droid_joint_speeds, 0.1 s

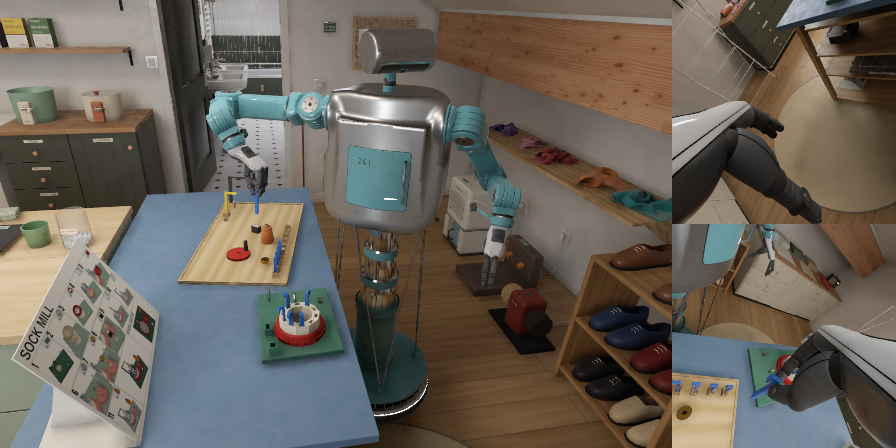R joints 41 90 -34 124 117 -65 -48, 336 -307 291, 3 -1 -100, 23 97 0, 0, tips 15 36 124, 16 56 125, 7 44 63. L joints -45 14 34 144 38 -73 -4, 191 365 90, -14 -3 -99, -99 -5 14, 96, tips 15 12 123, 21 -106 124, 4 -106 125. Torso joints 393. Base. Camera 1375 311 794, -84 -30 -45, -34 94 1

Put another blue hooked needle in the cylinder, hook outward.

[0.49, -0.98, -0.11, -0.20, -1.45, -0.30, 1.92, 1.00, 0.000, 0.000, 0.000, 0.000, 0.000, 0.000, 0.000, 0.000, 0.000, 0.00, 0.00, 0.00, 0.00, 0.01, 0.00, 0.00, 0.00, 0.000, 0.000, 0.000, 0.000, 0.000, 0.000, 0.000, 0.000, 0.000, 0.000, 0.000, 0.000, 0.00]
